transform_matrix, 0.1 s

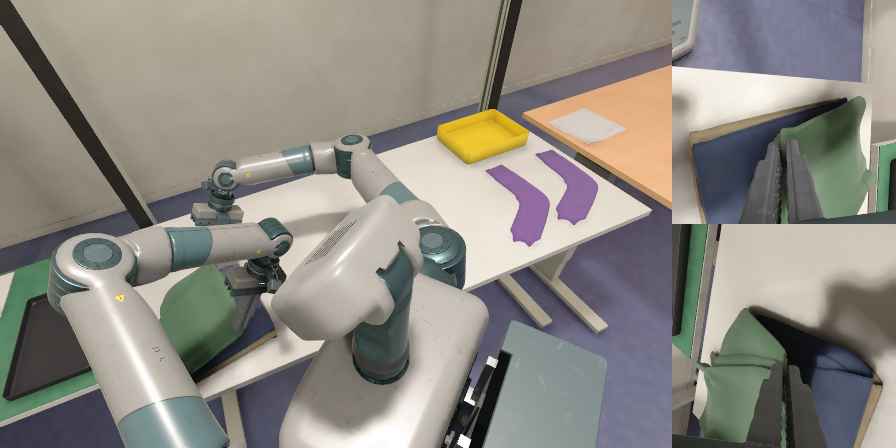R 695 -154 102, 12 54 -83, -36 -76 -55, 5. L 467 -45 102, 23 50 -83, 35 76 55, 6. Base. Camera -40 174 886, 43 -56 -71, -84 -53 -9
right matrix: 0.926 -0.358 0.121 0.695 -0.364 -0.758 0.541 -0.154 -0.102 -0.545 -0.832 0.102; gripper: 0.005
left matrix: -0.906 0.354 0.232 0.467 0.423 0.756 0.500 -0.045 0.002 0.551 -0.835 0.102; gripper: 0.006
base: 0.000 0.000 0.000

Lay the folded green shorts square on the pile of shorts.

right matrix: 0.927 -0.357 0.119 0.687 -0.362 -0.760 0.539 -0.172 -0.102 -0.543 -0.834 0.087; gripper: 0.000
left matrix: -0.906 0.353 0.232 0.459 0.422 0.759 0.495 -0.064 -0.002 0.547 -0.837 0.087; gripper: 0.004
